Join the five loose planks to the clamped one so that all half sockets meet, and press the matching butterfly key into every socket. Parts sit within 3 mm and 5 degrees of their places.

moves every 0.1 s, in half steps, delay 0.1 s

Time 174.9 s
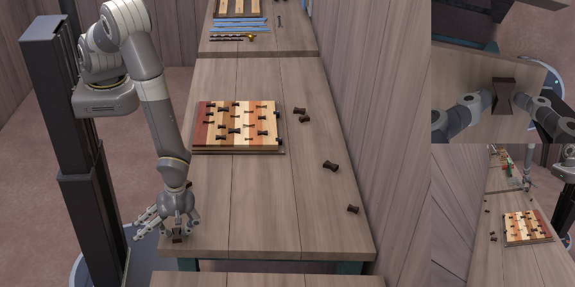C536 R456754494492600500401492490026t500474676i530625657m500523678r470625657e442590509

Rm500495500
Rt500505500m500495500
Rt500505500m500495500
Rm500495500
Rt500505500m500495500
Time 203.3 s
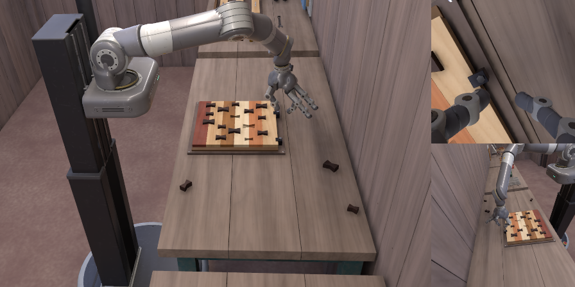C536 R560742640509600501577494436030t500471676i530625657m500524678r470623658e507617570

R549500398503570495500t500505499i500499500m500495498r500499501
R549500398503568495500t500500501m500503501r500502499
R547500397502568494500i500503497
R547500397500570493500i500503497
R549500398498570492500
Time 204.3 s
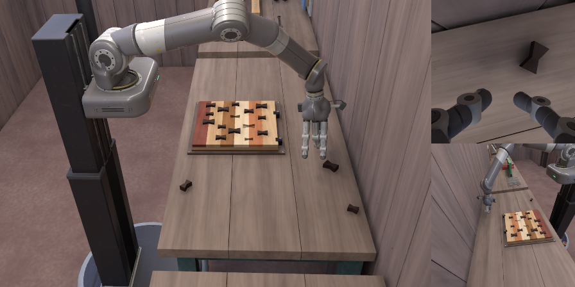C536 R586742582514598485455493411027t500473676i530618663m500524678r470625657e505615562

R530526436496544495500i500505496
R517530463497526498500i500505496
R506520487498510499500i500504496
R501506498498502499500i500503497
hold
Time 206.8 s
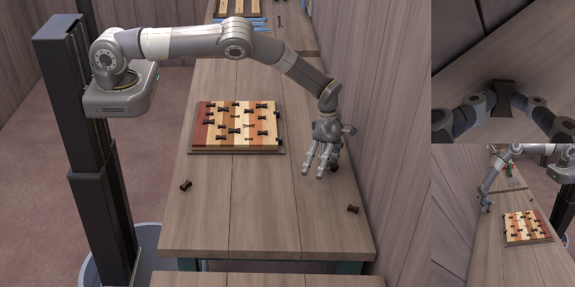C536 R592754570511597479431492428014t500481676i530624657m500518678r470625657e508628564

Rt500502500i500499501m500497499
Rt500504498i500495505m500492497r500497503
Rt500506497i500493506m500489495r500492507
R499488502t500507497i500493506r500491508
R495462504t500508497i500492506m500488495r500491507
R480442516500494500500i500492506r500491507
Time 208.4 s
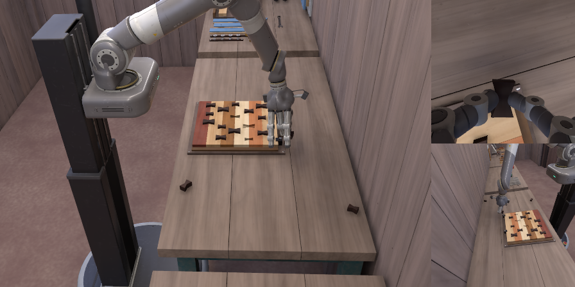C536 R550739606519597485466492406010t500482675i530600674m500516677r470604672e496590579

R408502578500474500500i500497501
R410502575499476502500r500495502
R414506572501476503500i500496501r500495502e487490549
R430514559501480503500e494500542
R453524538500488500500i500498501r500497502e503512535
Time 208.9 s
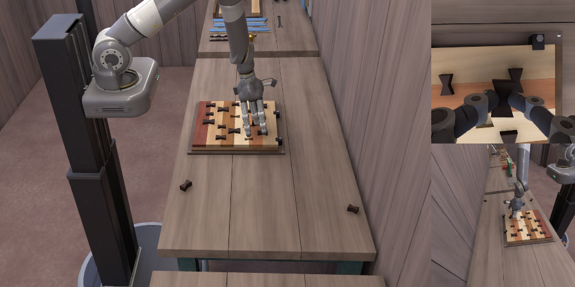C536 R526740627522597490489492401010t500482675i530596676m500516677r470597675e491586595

R474524521500492500500e506516523
R490512508
R498502499502500501500
hold
hold
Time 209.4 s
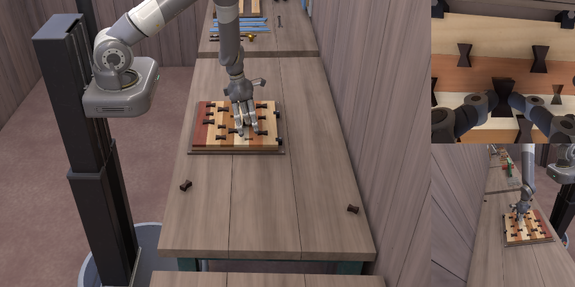C536 R521744631522597491493492401010t500482675i530595676m500516677r470595677e492587597

R502504501500502500500
R502510501
R502510501
R500508500
R500508500
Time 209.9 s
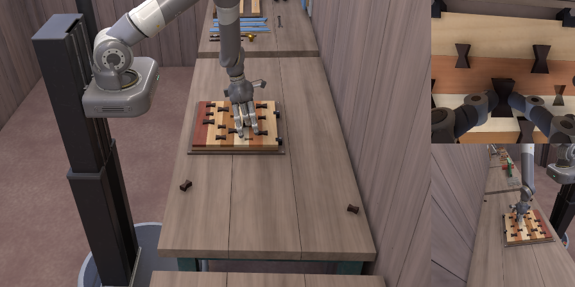C536 R522746631522597491492492401010t500482675i530595676m500516677r470595677e493589598

R500508500
R500506500
hold
hold
Rt500504499m500494498
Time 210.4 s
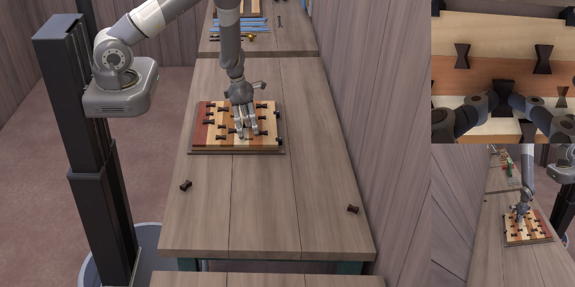C536 R522747632522597491492493401010t500482675i530595676m500516677r470595677e494590599

Rt500501500m500499500
Rt500498500m500501500
Rt500497500m500502500
Rt500495500m500503499
Rt500495500m500503499
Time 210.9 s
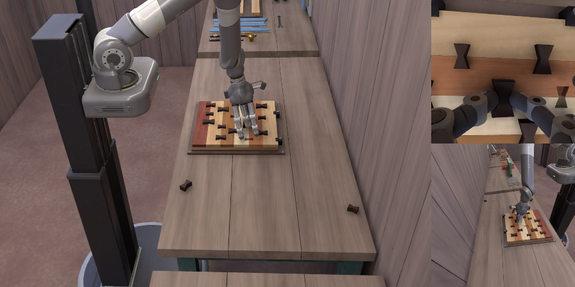C536 R522747631522597491492493401014t500481675i530595676m500519678r470595677e494590599

Rt500494501
Rt500494501m500502500
hold
Rt500495501
R500496500
R498488499t500496501
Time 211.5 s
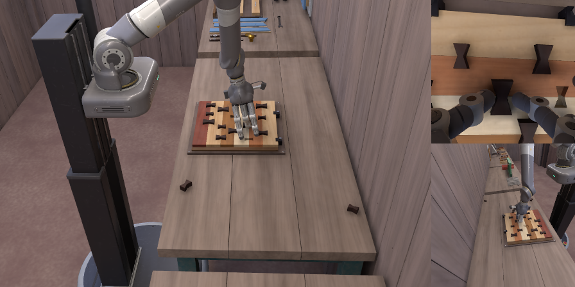C536 R521747631522597491493493401023t500475675i530595676m500521677r470595677e493590598

R498480492t500499500i500508496r500508496
R496478481i500517491m500501500r500517491
R495484475t500501500i500520488r500517490
R495494471i500516489m500501501r500514491
R497504476i500514490r500507495
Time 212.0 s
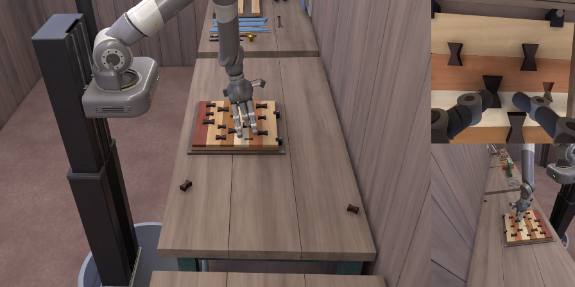C536 R520743626522597491493493401024t500475675i530614666m500522677r470611668e491585595

R498510489i500510492r500508494
R499512497r500505496
R500510500i500503497r500505495
R500506500r500506495
Rt500499501i500501499r500507494
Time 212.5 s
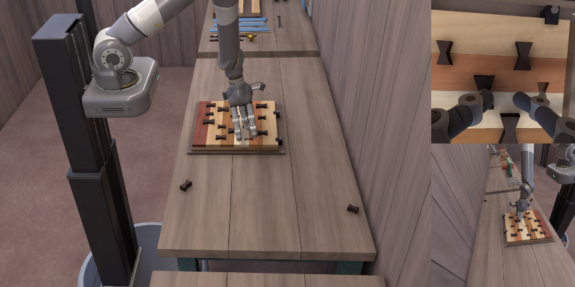C536 R520745625522597491493493401023t500476675i530624658m500523678r470620661e492586595

hold
R498506499
Rt500498502
Rt500497502
R504500493497502501500t500499500m500498499
R512488482498504499500t500503499i500498502m500493498r500499500
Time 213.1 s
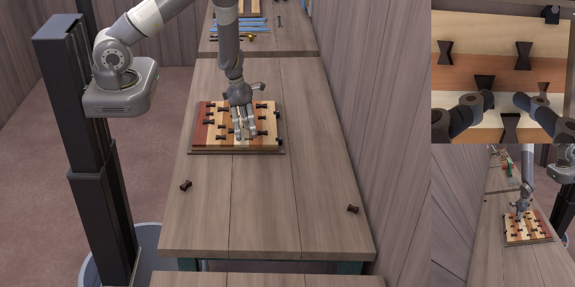C536 R520745625522597492492493401023t500476676i530624657m500523678r470623658e492586595

R528482461498506496500t500507498i500494505m500488496r500496503
R546486434499508494500t500508498i500493506m500487496r500492506
R561496416498510492500t500500501i500502498m500503502r500505495e506500451
R567500406498512492500m500507503r500511490
R569500404498512492500
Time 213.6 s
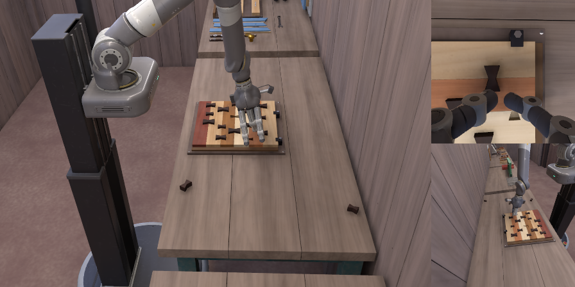C536 R531742609526596488484492402010t500481675i530621660m500514676r470614666e492585585

R569498404498512492500
R569500407498514492500r500505496
R569500404498514492500r500505496
R569500404497512491500e508516455
R569498404497512491500r500502498
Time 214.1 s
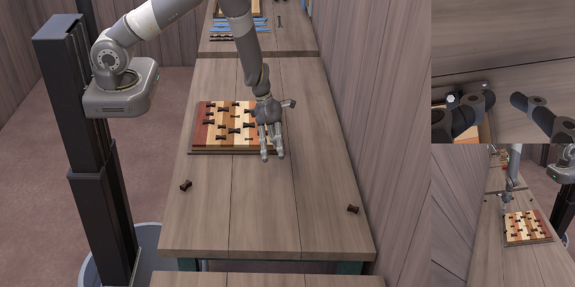C536 R550742582531594483472492404018t500478676i530624657m500519678r470624658e494588573

R569500404497514491500
R570500405497514491500
R570498405497512491500
R567498406497512491500
R569498407497512491500
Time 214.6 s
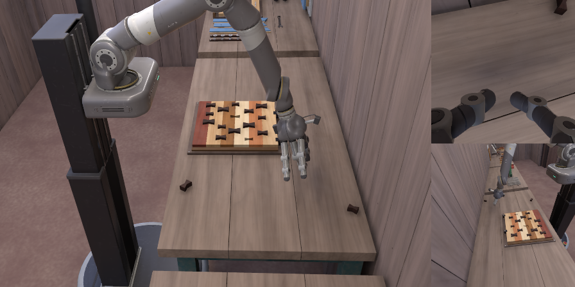C536 R569742555536590477460492409018t500478676i530624657m500519678r470623659e496594563

R570500405496512492500
R570500405496512492500r500503497e510544452
R570500405497514491500
R566504407497512491500
R562510417496510492500
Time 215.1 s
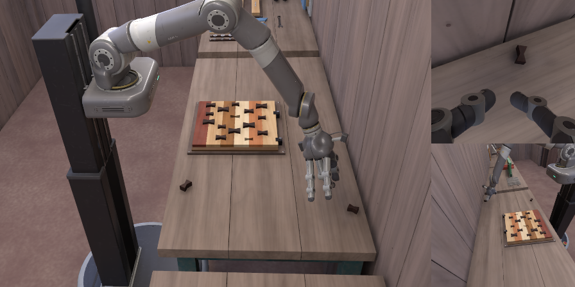C536 R588742528539587469448493415018t500478676i530624657m500519678r470623659e499607550

R551520433496510492500
R533528457
R518526481498502496500
hold
hold
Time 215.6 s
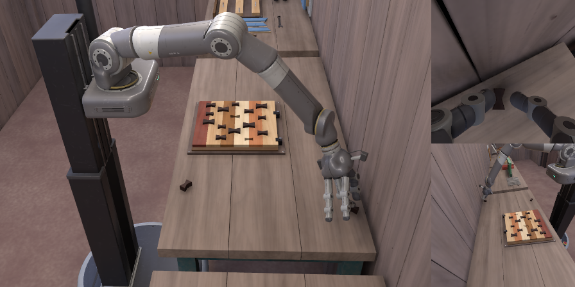C536 R598748515540585465443493418018t500478676i530624657m500519678r470622659e501619546

R499500502500500500500
hold
hold
R499516504
R500530507
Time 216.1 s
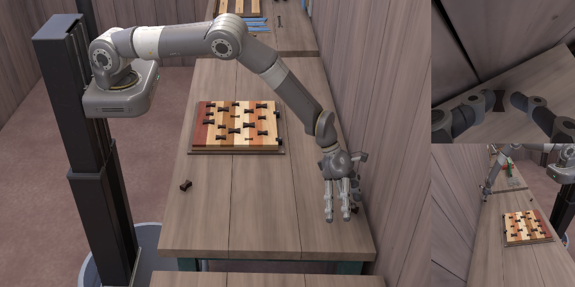C536 R598748515540584465443493418018t500478676i530624657m500519678r470622659e501620546

R501534506
R503526499
R498516499
hold
hold
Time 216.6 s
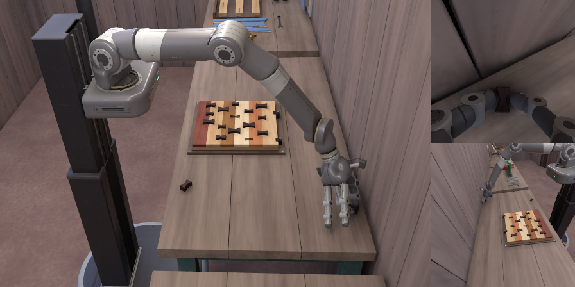C536 R598755516540585465443493418018t500478676i530624657m500519678r470622659e503624547

R500500500t500504500m500496500r500502498
Rt500505500
Rm500495500
Rt500505500m500495500
Rt500505500m500495500
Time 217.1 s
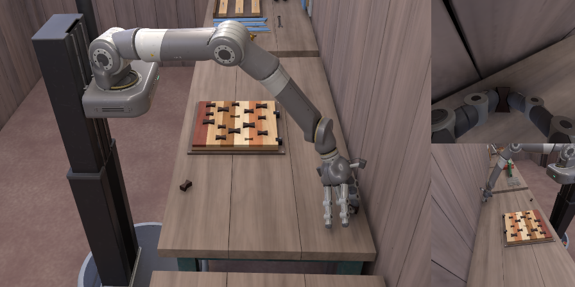C536 R598755516540585465443493418009t500483676i530624657m500515678r470621660e503624547

Rt500501500m500499500
R499500497t500503499i500499502m500495498r500502498
Rt500505497i500495504m500490495r500499501
R498496499t500508496i500493506m500487494r500495504
R492472502i500492506r500492506
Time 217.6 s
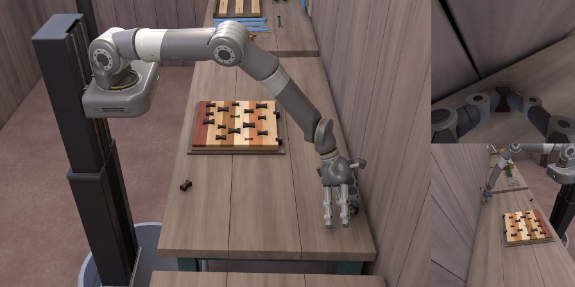C536 R597755515540585465443493418005t500484675i530620660m500513677r470619662e503624547

R482450502t500508497i500492506m500487495r500491506
R449460505496502502500i500492506r500492506
R421490507495504504500i500492505r500492505
R437522508495504504500i500492505r500492505
R467542502i500492505m500488495r500496502
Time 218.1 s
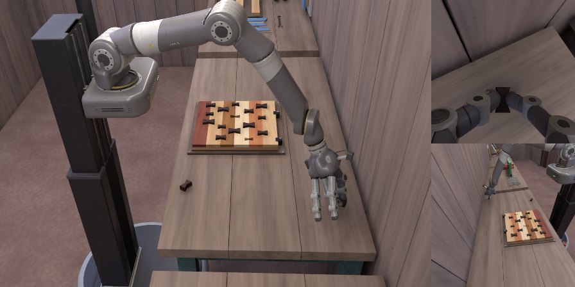C536 R584749517538584462442490419005t500485675i530609668m500513677r470606671e502611554

R487540498i500492505r500495503
R498520496i500492505r500495503
R499506502i500491504
hold
hold
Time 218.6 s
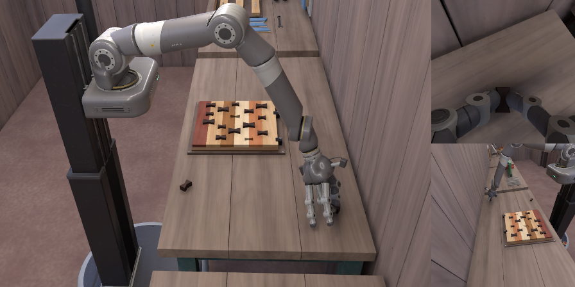C536 R583755517538584461441489420005t500485675i530596675m500513677r470600675e503615555

hold
R500500500t500504499m500494498
Rt500499500i500501500m500499500
Rt500498500m500501500
Rt500497500m500503500
Rt500496500m500504500
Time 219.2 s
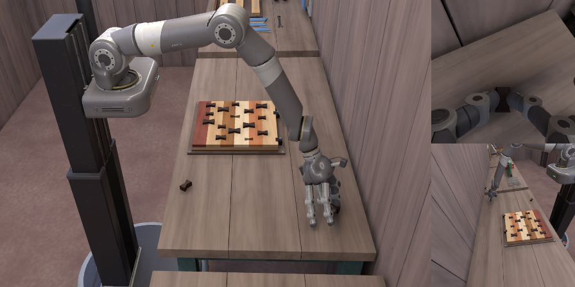C536 R583755517538584461442489420008t500483676i530596675m500514678r470600675e503615555

hold
Rt500496500m500502500
hold
Rt500497500
hold
R500496500t500498500
R500486500
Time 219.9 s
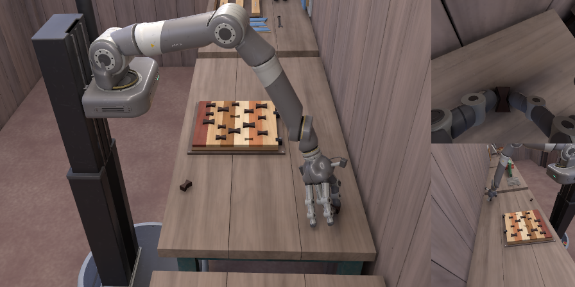C536 R583755517538584461442489420015t500479675i530596675m500518678r470600675e503614555

R500472500t500500501i500509495m500501500r500508495
R500460500i500518489m500502500r500514491
R498464499i500520488r500519487
R498482499i500518488
Ri500512491r500511491
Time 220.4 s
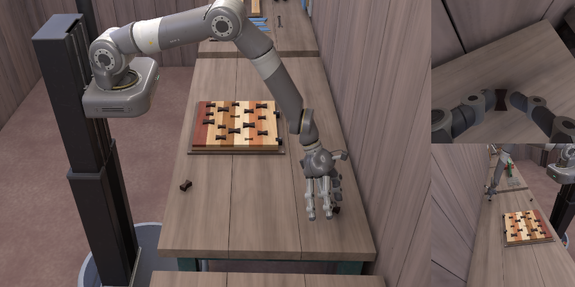C536 R583747517538584461442489420018t500478676i530614665m500519678r470615665e501608555

Ri500508494r500507494
hold
Ri500502498
hold
Ri500500499r500501499
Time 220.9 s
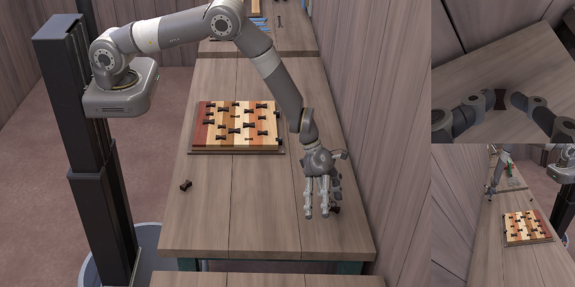C536 R583747517538584461442489420018t500478676i530623658m500519678r470624658e501608555

Ri500505496
Ri500505496
hold
hold
R501500498504500508500t500498500m500502500e489504462
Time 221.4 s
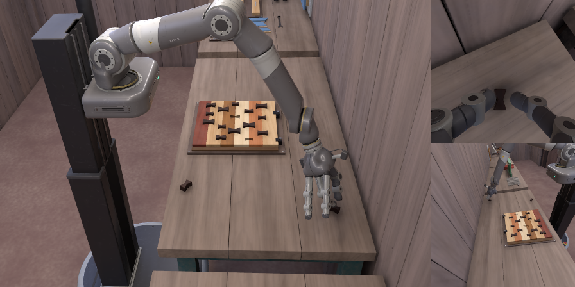C536 R583747517538584461442489420018t500478676i530624657m500519678r470624657e501608555

R503500499512500515500
R504498493517502518500
R506500494521500526500
R505500496525500531500
R505500496527500532500
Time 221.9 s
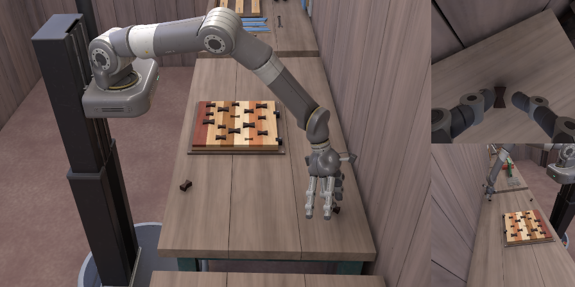C536 R583748516521594473443490419021t500476676i530625657m500521678r470624657e495618534

R505500496524500528500
R502502497519500522500e501572481
R499502497509500511500
hold
hold
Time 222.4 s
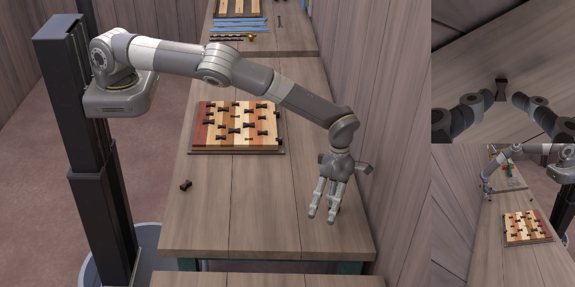C536 R584748516503599489444492417021t500476676i530625657m500521678r470624657e495632529

hold
R502514501
R501530503
R501534503
R501526503
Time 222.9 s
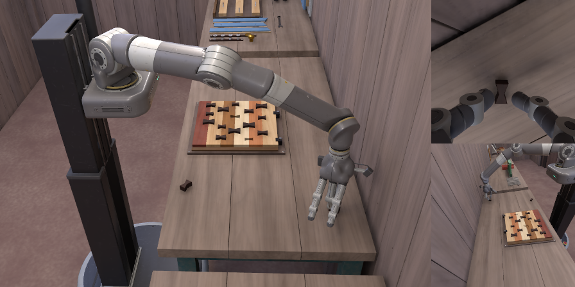C536 R584752516503599489444492417021t500476676i530625657m500521678r470624657e496635530

R499514502
hold
hold
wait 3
R499498497
hold
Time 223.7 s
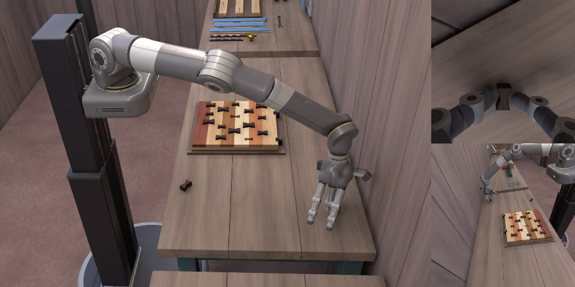C536 R584755516503599489444492417021t500476676i530625657m500521678r470624657e496636530

R499500497
hold
R500500500
Rt500506500m500495500
hold
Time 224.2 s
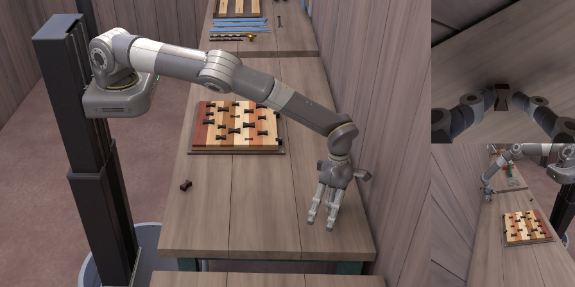C536 R584755516503599489444492417020t500477676i530625657m500521678r470624657e496637530

Rm500495500
Rt500506500m500495500
Rt500506500m500495500
Rt500506500m500495500
Rt500502499m500498499
